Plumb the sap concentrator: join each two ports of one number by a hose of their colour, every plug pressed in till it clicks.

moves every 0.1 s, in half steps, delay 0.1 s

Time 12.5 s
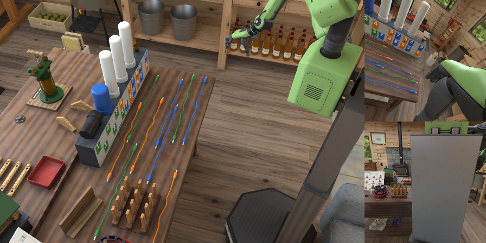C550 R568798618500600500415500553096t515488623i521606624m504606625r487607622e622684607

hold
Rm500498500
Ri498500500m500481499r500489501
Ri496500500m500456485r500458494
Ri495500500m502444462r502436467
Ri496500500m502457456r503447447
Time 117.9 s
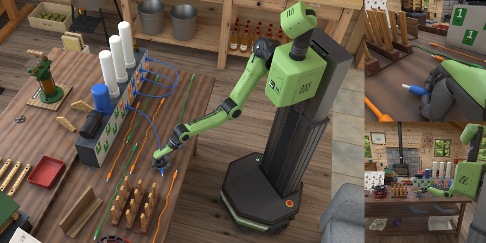C550 R474888495502588452400500496000t518536605i520554606m507543571r490540563e560841557

R492462526497504509500t501507497i501493497m500500497
R480438552498510511500t501506498i500494498m500500497r500500497
R468426574497516509500m500500497
R459428594496526501500t501507497m500500497r500501497
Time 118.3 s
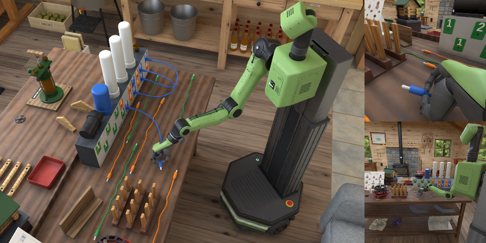C550 R471879502495587451400495501000t517536606i520554607m507543568r490540560e562843561

R452434605495534493500i501493496m500500497
R451444611495540485500m500500497r500501498
R452450615495544481500t501508496m500501498r500501498
R457458619496548478500
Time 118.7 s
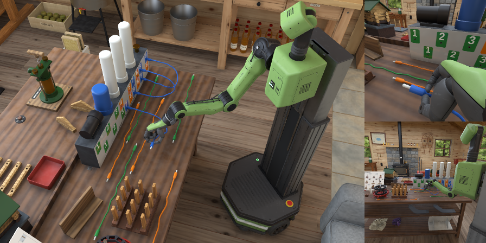C550 R461866524489586450403502525000t517536606i519554607m507544564r490541557e557843572

R462464618496552478500t502509495i502491495m500501499r500501499
R470472614496554478500t501508496i501493496m500501499r500501499
R475476609496554478500i501492496
R479480607496554478500i501493496
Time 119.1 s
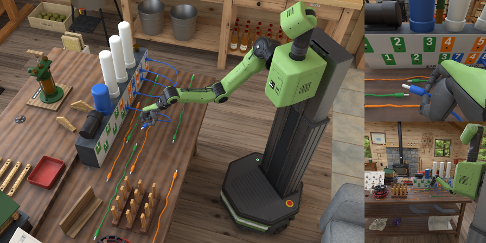C550 R454860547484586452420517558000t517536606i519554607m507545563r490543556e547839583

R482482602497554480500
R488486601497556482500t501507497i501493497
R492488599497556482500
R494492598499556484500t501508496
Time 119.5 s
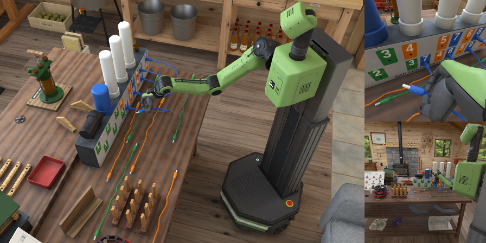C550 R450856570477588459456529585000t517536606i519554608m507545562r490543555e539831592

R496494598500556486500i502492496
R498498600500558490500t502510495i502491495
R500500601501558492500t501508496i501493496
R501508603501556496500t501510495i500491495
